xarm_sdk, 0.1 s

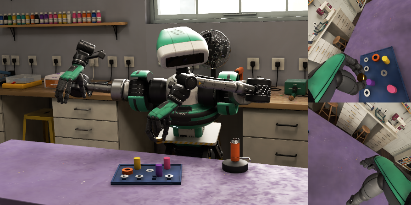R 445 -365 1061, 0 0 -100, 96 -29 0, 96, tips 15 -12 123, 21 106 124, 4 106 125, -13 107 122, -28 104 102. L 621 37 961, 1 0 -100, -58 82 -1, 16, tips 15 -30 124, 24 -59 126, 6 -62 125, -10 -41 57, -22 -41 52. Base. Camera 2161 484 1401, -94 -28 -19, -28 96 -3
right.set_servo_cartesian([444.8, -365.4, 1061.0, -179.9, -0.1, 73.1])
right.set_gripper_position(850)
right.move_thumb(15.0, -12.0, 123.1)
right.move_index(21.1, 105.6, 124.2)
right.move_middle(4.0, 106.3, 125.3)
right.move_ring(-12.5, 106.7, 121.6)
right.move_little(-28.1, 104.4, 102.2)
left.set_servo_cartesian([620.5, 36.7, 960.7, -179.6, 0.2, -144.8])
left.set_gripper_position(142)
left.move_thumb(15.3, -29.8, 124.2)
left.move_index(23.7, -59.4, 125.5)
left.move_middle(5.9, -62.3, 124.9)
left.move_ring(-9.8, -41.0, 57.0)
left.move_little(-21.7, -41.0, 51.7)
base.move(0.0, 0.0, 0.0)

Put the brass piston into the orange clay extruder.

right.set_servo_cartesian([444.6, -365.3, 1061.0, -179.9, -0.1, 73.1])
left.set_servo_cartesian([597.9, 85.1, 972.0, -180.0, 0.0, -140.3])
left.set_gripper_position(11)
left.move_thumb(17.1, -43.8, 120.0)
left.move_index(22.3, -51.5, 122.7)
left.move_middle(6.4, -56.6, 123.0)
left.move_ring(-9.9, -41.2, 56.8)
left.move_little(-21.3, -41.2, 51.4)
base.move(-0.1, 0.0, 0.0)
